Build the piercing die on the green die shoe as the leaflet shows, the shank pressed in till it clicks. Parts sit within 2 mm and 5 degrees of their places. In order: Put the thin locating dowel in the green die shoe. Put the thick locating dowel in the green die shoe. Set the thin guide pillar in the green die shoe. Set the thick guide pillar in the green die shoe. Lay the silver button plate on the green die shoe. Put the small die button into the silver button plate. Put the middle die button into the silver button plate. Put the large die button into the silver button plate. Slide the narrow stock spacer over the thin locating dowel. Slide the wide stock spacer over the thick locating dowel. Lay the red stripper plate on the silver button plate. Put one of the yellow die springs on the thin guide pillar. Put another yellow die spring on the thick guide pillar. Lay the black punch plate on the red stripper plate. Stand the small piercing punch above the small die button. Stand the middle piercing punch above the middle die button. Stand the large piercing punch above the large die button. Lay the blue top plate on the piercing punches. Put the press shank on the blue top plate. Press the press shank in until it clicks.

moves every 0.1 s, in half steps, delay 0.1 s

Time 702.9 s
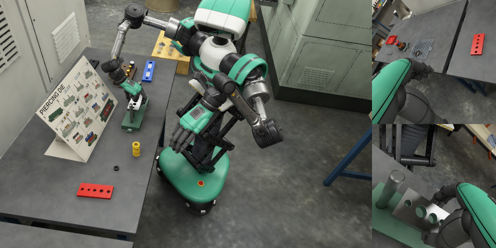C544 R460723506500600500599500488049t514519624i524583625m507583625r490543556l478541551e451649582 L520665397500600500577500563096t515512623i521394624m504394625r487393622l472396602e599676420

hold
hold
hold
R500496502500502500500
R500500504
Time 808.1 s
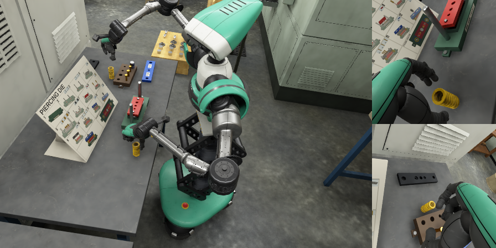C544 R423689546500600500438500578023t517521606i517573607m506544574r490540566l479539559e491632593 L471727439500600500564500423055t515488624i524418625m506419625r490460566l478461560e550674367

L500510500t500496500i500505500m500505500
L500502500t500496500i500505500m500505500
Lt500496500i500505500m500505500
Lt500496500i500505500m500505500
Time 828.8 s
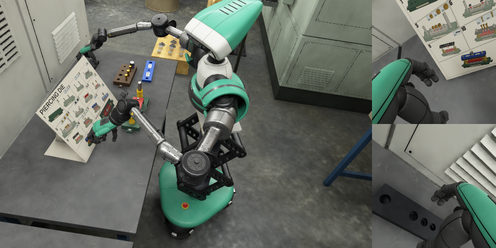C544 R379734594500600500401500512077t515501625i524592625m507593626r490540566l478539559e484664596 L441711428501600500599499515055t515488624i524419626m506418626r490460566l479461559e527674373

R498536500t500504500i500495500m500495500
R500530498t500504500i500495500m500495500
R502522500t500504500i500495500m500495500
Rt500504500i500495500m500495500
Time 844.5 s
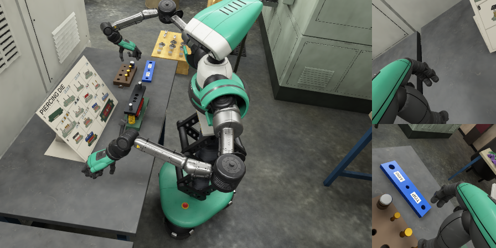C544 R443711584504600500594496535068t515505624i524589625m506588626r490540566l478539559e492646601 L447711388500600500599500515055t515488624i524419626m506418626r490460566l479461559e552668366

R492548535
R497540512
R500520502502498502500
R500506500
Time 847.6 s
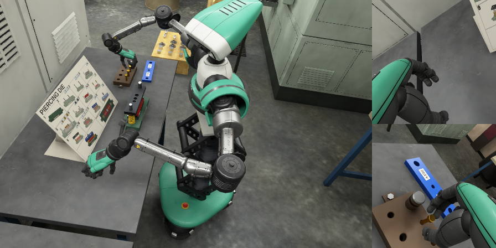C544 R440730593505600502591495540021t515526625i524564625m506561626r490540566l478539559e489653600 L447711388500600500599500515055t515488624i524419626m506418626r490460566l479461559e552668366

Rt500505500i500495500m500494500
Rt500506500i500495500m500499499
Rt500506500i500495500
Rt500506500i500498500
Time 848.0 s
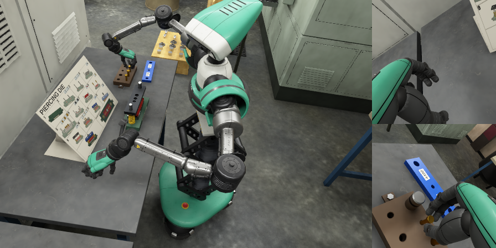C544 R440730593505600502591495540010t515533625i524559626m506556626r490540566l478539559e489653600 L447711388500600500599500515055t515488624i524419626m506418626r490460566l479461559e552668366

Rt500503499i500498499m500497499
Rt501507497i499495498m500494498r500500499l501501499
Rt501512495i498492497m499492497r500500497l501501497
Rt502514495i498491497m499492497
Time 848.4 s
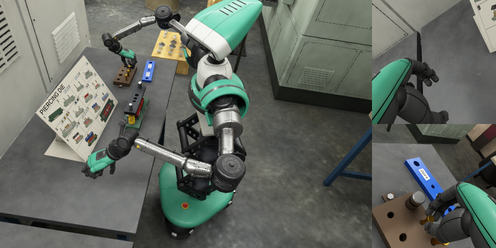C544 R440730593505600502591495540006t515535624i524557626m506556625r490540565l479539559e489653600 L447711388500600500599500515055t515488624i524419626m506418626r490460566l479461559e552668366

Rt501509497i499494498m500495498r500500497
Rm500497499r500500497l500500498
R500498500l500500498
R500492500i498494498r500500497l500501498
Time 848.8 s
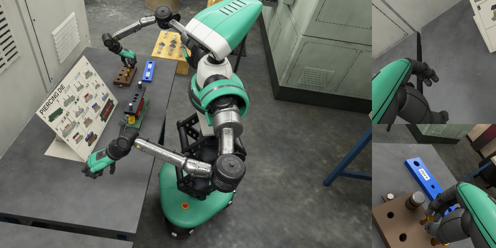C544 R440730593505600502591495540005t515536624i525557626m506554625r490540561l479540556e489653600 L447711388500600500599500515055t515488624i524419626m506418626r490460566l479461559e552668366

R500484500r500500497l501501498
R500474500
R500462500r500501497l500501498
R500436498
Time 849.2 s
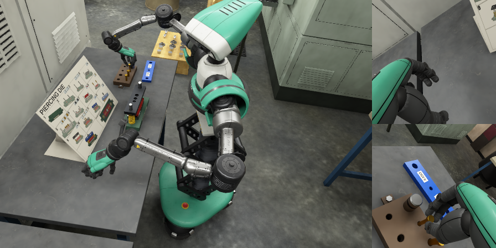C544 R440726593505600502591495540005t515536624i524557626m506554625r490540559l479541553e489653601 L447711388500600500599500515055t515488624i524419626m506418626r490460566l479461559e552668366

R503412490500496500500e512462501
R510410469500488500500r499501499l500501499e511442491
R515422445502478498500t501510497i498492497m500496498e506438481
R519446428502472498500t501512497r499501499l500500499e499450476
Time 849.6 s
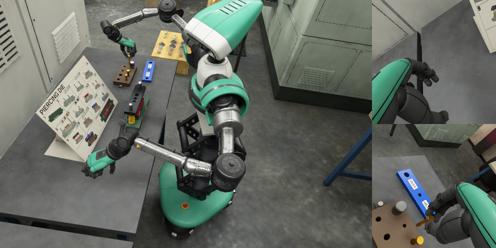C544 R441709588504600502589495546005t515536624i524557626m506554625r490542557l478542552e492645601 L447711388500600500599500515055t515488624i524419626m506418626r490460566l479461559e552668366

R518466416500468498500t501513496i498491497m500495498r500501499e495464475
R519484414500466500500e489472472
R521492414500464500500
R523494414498464498500
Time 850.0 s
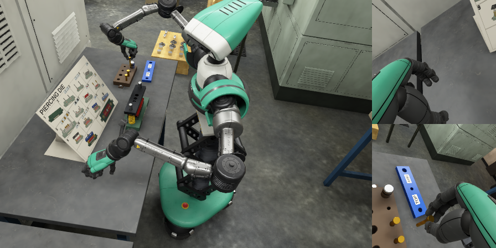C544 R444702570503600504575495566004t515536624i524557626m506554625r490543556l478542551e491636595 L447711388500600500599500515055t515488624i524419626m506418626r490460566l479461559e552668366

R523496414498466498500
R521496414498466500500t501511496i499492497m500497498
R519496412500466500500t501509497
R521498414500466500500i499493497e478480447
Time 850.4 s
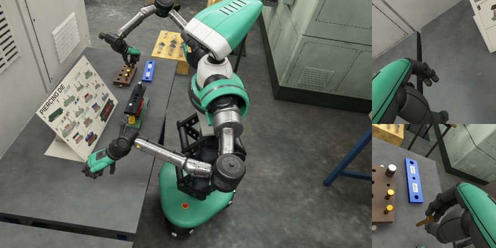C544 R449701551503600505555494583004t515536624i524557626m506554625r490543556l478542551e487632588 L447711388500600500599500515055t515488624i524419626m506418626r490460566l479461559e552668366

R521498414498466500500e481480443
R521496414498466500500t501511496i498493497e483482443
R521496414498464498500t501512496i498492497e481488439
R521496414498464500500m500496498e485486438
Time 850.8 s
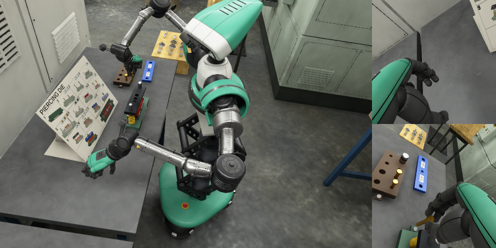C544 R453701530502600505528494596004t515536624i524557625m506554625r490543556l478542551e481627572 L447711388500600500599500515055t515488624i524419626m506418626r490460566l479461559e552668366

R521496414500466500500t501512496e488486432
R521496414500466500500t501513496m500495498e499474423
R521498414498466500500i497491497e503476424
R520498420498468500500e502486434
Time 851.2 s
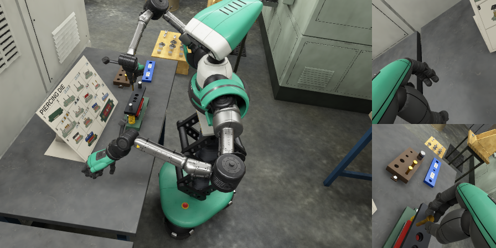C544 R457700513500600506506494600004t515536624i524557625m506554625r490543556l478542551e480624560 L447711388500600500599500515055t515488624i524419626m506418626r490460566l479461559e552668366

R517500430498472500500t501510496i498492497m500496498
R512508451500480500500t501508497i499493497m500498499
R507514473500488500500
R501510490t501509498
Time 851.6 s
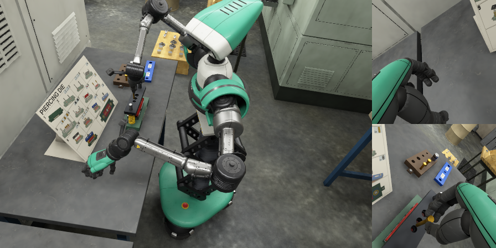C544 R460701500499600506488494599005t515535624i524557625m506554625r490543556l478542551e480623547 L447711388500600500599500515055t515488624i524419626m506418626r490460566l479461559e552668366

R500502498498498500500i498494498
hold
hold
R500498502496500500500
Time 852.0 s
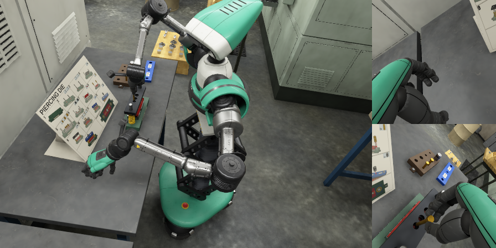C544 R460702499499600505486495599005t515536624i524557625m506554625r490543556l478542551e479624546 L447711388500600500599500515055t515488624i524419626m506418626r490460566l479461559e552668366

R500500502494500499500
R501500504494500499500
R501500504494500499500
R502500502
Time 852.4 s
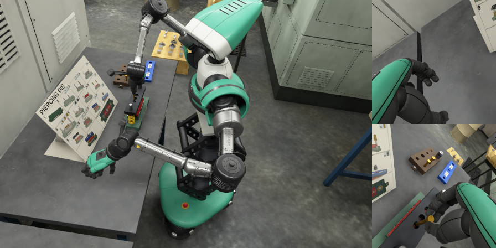C544 R460702500500600501486499599005t515536624i524557625m506554625r490543556l478542551e479624549 L447711388500600500599500515055t515488624i524419626m506418626r490460566l479461559e552668366

R502502500498500498500
R500506500
R500508500
R500506500
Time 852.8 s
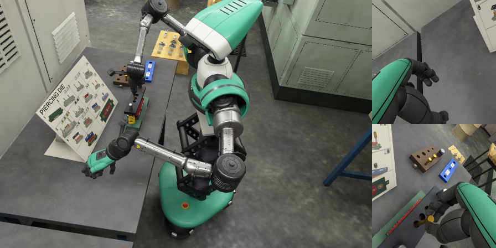C544 R460703500501600500486500599005t515536624i524557625m506554625r490543556l478542551e479624550 L447711388500600500599500515055t515488624i524419626m506418626r490460566l479461559e552668366

R500504500
hold
hold
hold
R502500500498500504500
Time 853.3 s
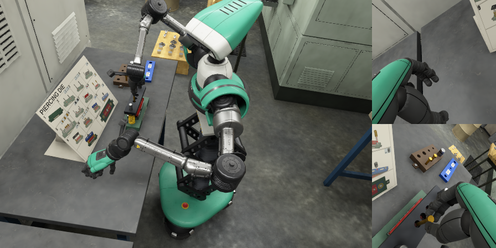C544 R460704500501600500486500599005t515536624i524557625m506554625r490543556l478542551e479625550 L447711388500600500599500515055t515488624i524419626m506418626r490460566l479461559e552668366

R502502502497500506500
R502504502
R502508500500500502500
R500510500
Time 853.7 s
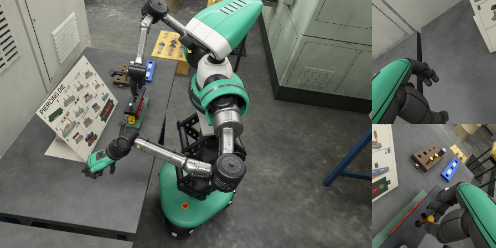C544 R460705500498600499486501599005t515536624i524557625m506554625r490543556l478542551e479624550 L447711388500600500599500515055t515488624i524419626m506418626r490460566l479461559e552668366

R500508500
R500504500
hold
hold
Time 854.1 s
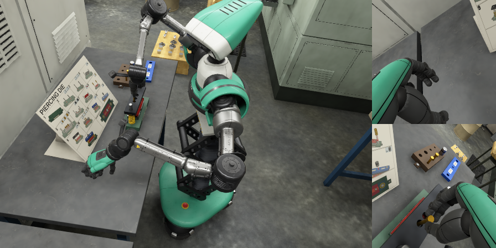C544 R460707500498600499486501599005t515536624i524557625m506554625r490543556l478542551e478625550 L447711388500600500599500515055t515488624i524419626m506418626r490460566l479461559e552668366

hold
R500502500498500502500
R500506500
R500508500
R500510500
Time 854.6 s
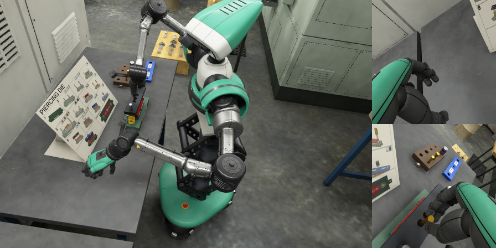C544 R460707500497600498486502599005t515536624i524557625m506554625r490543556l478542551e478625550 L447711388500600500599500515055t515488624i524419626m506418626r490460566l479461559e552668366

R500512500
R502518500
R502520500
R500520500
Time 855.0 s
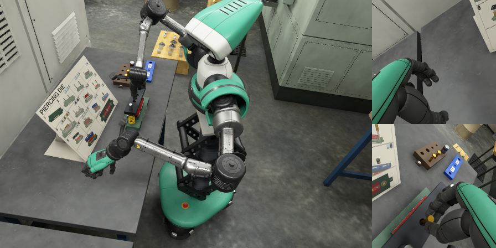C544 R460710500497600498486502599005t515536624i524557625m506554625r490543556l478542551e477626549 L447711388500600500599500515055t515488624i524419626m506418626r490460566l479461559e552668366

R500518500
R500514500
R500510500
hold
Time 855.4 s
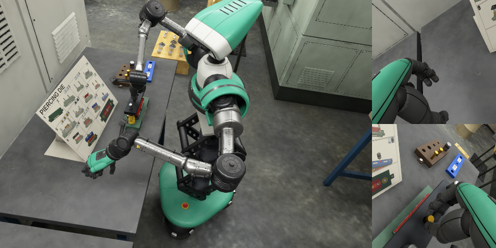C544 R460714500497600498486502599005t515536624i524557625m506554625r490543556l478542551e476628548 L447711388500600500599500515055t515488624i524419626m506418626r490460566l479461559e552668366

hold
R500500500
Rt502509497i499492498
Rt502507498i499494498m500499500
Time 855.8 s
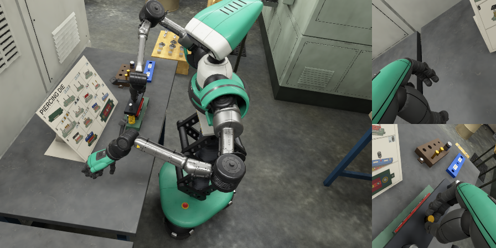C544 R460715500497600498486502599005t515536624i524557625m506554625r490543556l478542551e476629548 L447711388500600500599500515055t515488624i524419626m506418626r490460566l479461559e552668366

Rt500502499i500498499
R502498500t499499500i499501500m500501500
R500496500t499499500i499502500m500501500
R500494502t500498500i499502500m500502500
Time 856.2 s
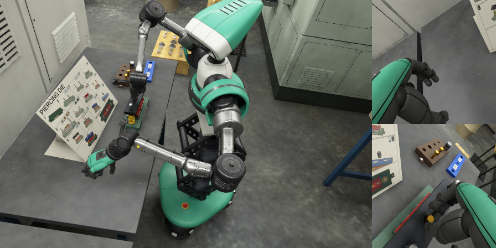C544 R460715500497600498486502599007t515534624i524559626m506555625r490543556l478542551e476629548 L447711388500600500599500515055t515488624i524419626m506418626r490460566l479461559e552668366

R497484512500496500500t500498500i500502500m500503500
R492476529502492498500t500494500i500505500m500508500r500499502l500499501e512480530
R483484560502480498500t500490500i500510500m500513500r500497503
R471498589502470498500t500488500i500512500m500515500r500498506l501498505
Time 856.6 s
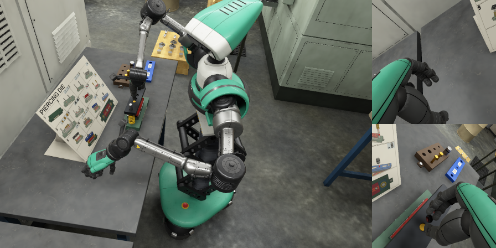C544 R459712504498600498481501598016t515530624i523562626m506561625r490542557l478541551e477626551 L447711388500600500599500515055t515488624i524419626m506418626r490460566l479461559e552668366

R465504605502466500500t500492500r500499504l501499503
R467506607504466500500r500500503l501499503e532496601
R467508603504466500500r500501504l500499504e533518609
R467508601504466500500e535550625
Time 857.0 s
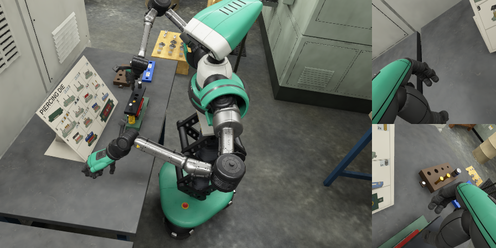C544 R452713526498600500457499590037t515521624i524573626m506573625r490540562l479540555e483625572 L447711388500600500599500515055t515488624i524419626m506418626r490460566l479461559e552668366

R467508603504466500500l500500504e546576635
R467510605504466500500r500500502e561592628
R467510605504466502500e578604618
R469510603504466502500r500499501e594608604
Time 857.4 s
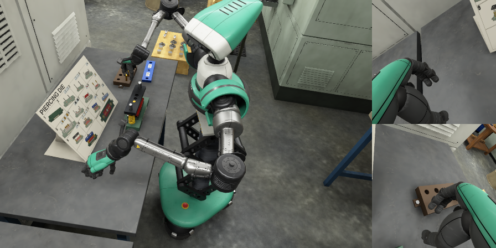C544 R445715548498600501436498576038t515520624i524573626m506574625r490541565l478539560e493640600 L447711388500600500599500515055t515488624i524419626m506418626r490460566l479461559e552668366

R470512597504468502500e597600582
R473518585502472502500e590580555
R481526558502482502500e559548527
R491530525e525524509
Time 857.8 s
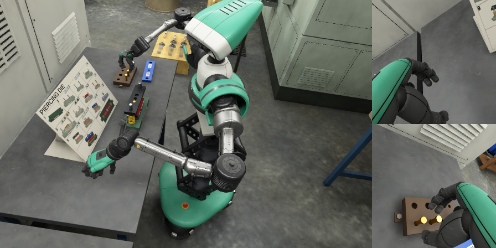C544 R440718568497600502421496561038t515520624i524573626m506574625r490540566l478539560e513660617 L447711388500600500599500515055t515488624i524419626m506418626r490460566l479461559e552668366

R497518508
hold
R500500500
hold
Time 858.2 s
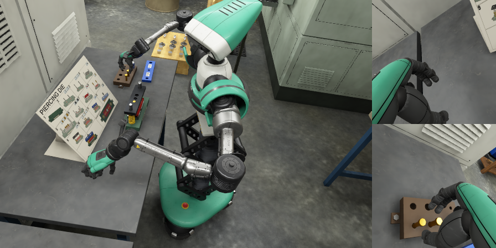C544 R439721570496600503420495559038t515520624i524573626m506574625r490540566l478539560e517663618 L447711388500600500599500515055t515488624i524419626m506418626r490460566l479461559e552668366

R500504500t500503500i500496500m500497500
R500518500t500505500i500494500m500495500
R500534498t500505500i500494500
R500540498t500505500i500494500m500495500
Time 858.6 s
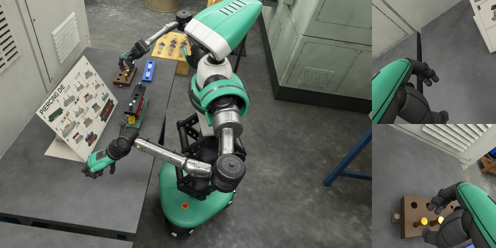C544 R439724570496600503420495559031t515524624i524569626m506570625r490540566l478539560e516663618 L447711388500600500599500515055t515488624i524419626m506418626r490460566l479461559e552668366

R500534500t500504500i500494500m500495500
R500520500t500504500i500494500m500495500
Rt500505500i500493500m500495500
Rt500505500i500493500m500495500
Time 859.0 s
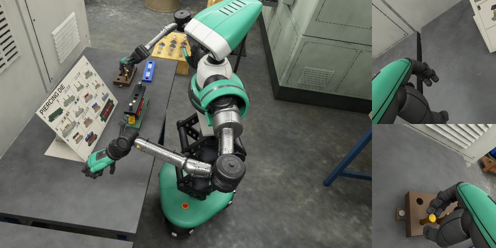C544 R439730569496600503420495559018t515529624i524561626m506564625r490540566l478539560e514664618 L447711388500600500599500515055t515488624i524419626m506418626r490460566l479461559e552668366

Rt500505500i500493499m500495500
Rt500505500i500493499m500495500
Rt500505500i500498499m500495500
Rt500504499i499498499m500498499
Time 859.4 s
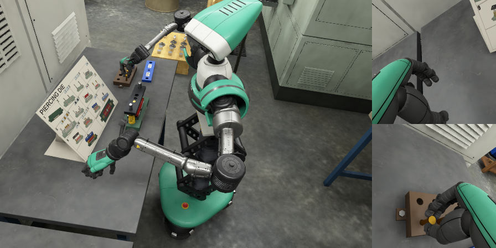C544 R439730569496600503420495559009t515533625i524556626m506560626r490540566l478539560e514664618 L447711388500600500599500515055t515488624i524419626m506418626r490460566l479461559e552668366

Rt501509497i499496498m500497498r500500498l501500498
Rt501510496i499494498m500496497r500500497
Rl501500497
Rt501510497i498493498m499494497r500500497l501500497
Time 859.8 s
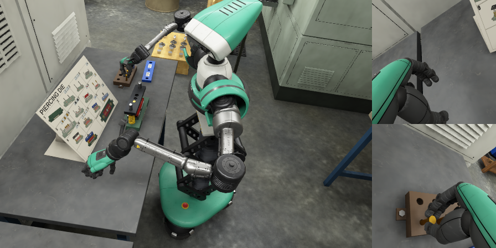C544 R439730569496600503420495559008t515534624i524555625m507560625r490540564l479539558e514664618 L447711388500600500599500515055t515488624i524419626m506418626r490460566l479461559e552668366

Ri498494499m499494498r500500497
R500498500r500500497l500500498
R500492500t501511497m500494498r500500497l500500498
R500484500i499494498l500500498
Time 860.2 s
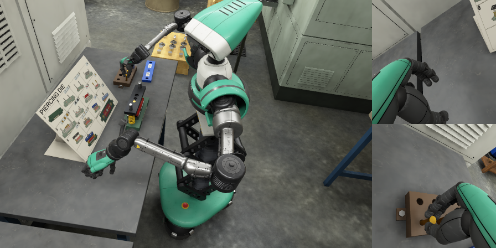C544 R439730569496600503420495559007t515535624i524554626m506559625r490540561l479539555e514664618 L447711388500600500599500515055t515488624i524419626m506418626r490460566l479461559e552668366

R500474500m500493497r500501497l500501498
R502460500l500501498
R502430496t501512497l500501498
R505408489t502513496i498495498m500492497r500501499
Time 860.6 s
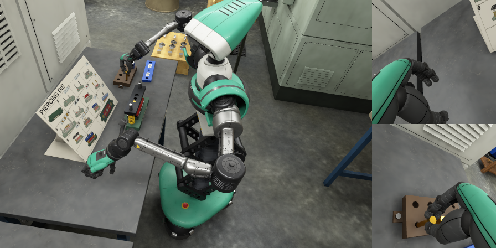C544 R439723569496600503420495560006t515535624i524553626m506559625r490541558l479540553e516663618 L447711388500600500599500515055t515488624i524419626m506418626r490460566l479461559e552668366

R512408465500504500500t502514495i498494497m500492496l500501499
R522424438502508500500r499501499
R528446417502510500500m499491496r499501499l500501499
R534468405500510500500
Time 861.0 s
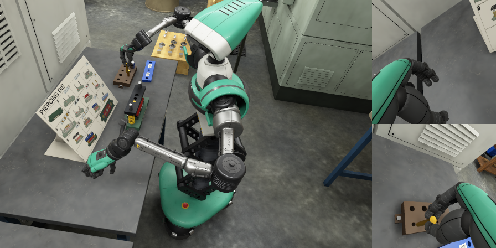C544 R442705560496600503422494563006t515535624i524553625m507559625r490542557l478541551e511658616 L447711388500600500599500515055t515488624i524419626m506418626r490460566l479461559e552668366

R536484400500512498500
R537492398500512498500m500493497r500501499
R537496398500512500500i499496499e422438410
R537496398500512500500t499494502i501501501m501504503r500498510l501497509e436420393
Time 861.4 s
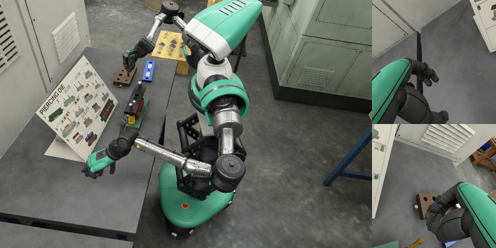C544 R450701538496600504428494569000t516542622i523551624m506552622r490542556l478542551e494647603 L447711388500600500599500515055t515488624i524419626m506418626r490460566l479461559e552668366

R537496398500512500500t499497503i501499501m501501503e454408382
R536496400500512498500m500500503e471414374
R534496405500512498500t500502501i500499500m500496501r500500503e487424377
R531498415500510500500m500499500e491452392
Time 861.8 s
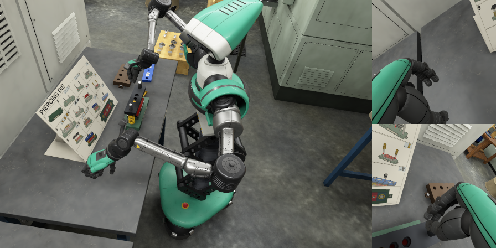C544 R457700516496600505434494575000t515539625i524551625m506553626r490540566l479539560e483629578 L447711388500600500599500515055t515488624i524419626m506418626r490460566l479461559e552668366

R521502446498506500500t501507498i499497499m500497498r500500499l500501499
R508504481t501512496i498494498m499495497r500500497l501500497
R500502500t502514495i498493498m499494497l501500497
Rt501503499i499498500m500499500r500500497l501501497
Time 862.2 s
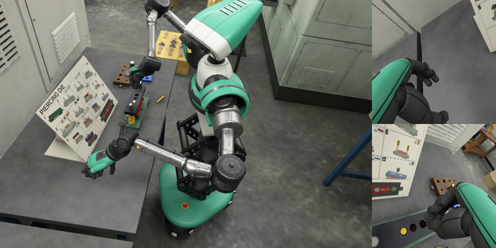C544 R461701506497600504437495578000t515542624i524550625m506551625r490540564l479539558e481623563 L447711388500600500599500515055t515488624i524419626m506418626r490460566l479461559e552668366

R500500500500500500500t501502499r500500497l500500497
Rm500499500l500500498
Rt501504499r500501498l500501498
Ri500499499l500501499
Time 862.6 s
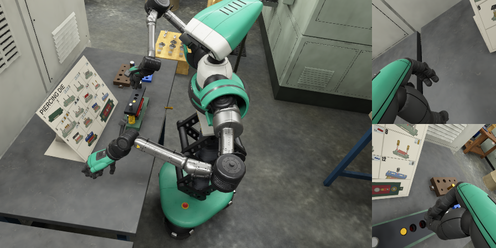C544 R461701506497600504437495578000t515541624i523549625m506551625r490540561l479539555e481624563 L447711388500600500599500515055t515488624i524419626m506418626r490460566l479461559e552668366

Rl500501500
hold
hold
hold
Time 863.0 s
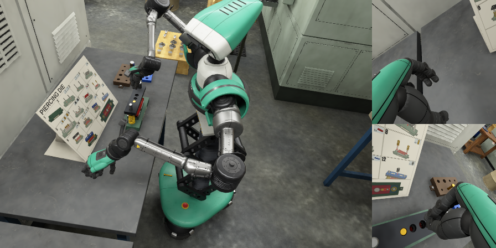C544 R461701507497600504437495578000t514541624i523548625m506550625r490541560l478540554e481624563 L447711388500600500599500515055t515488624i524419626m506418626r490460566l479461559e552668366

Rt501504498i500501500r500500501
Rl500500501
hold
Ri501501500
Rl501500500 B497501500
Rr500500499 B490502500
B481505500
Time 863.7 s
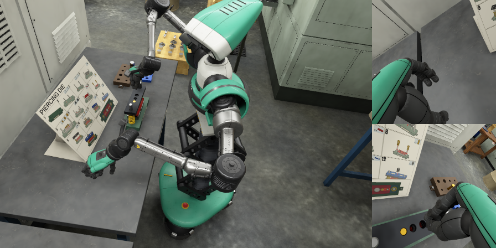C544 R461701506497600504437495578000t514540624i523548625m506550625r490541561l478540555e481624563 L447711388500600500599500515055t515488624i524419626m506418626r490460566l479461559e552668366

Ri500502500 B472507500
Rt500504499 B464509500
B456511500
B449513500
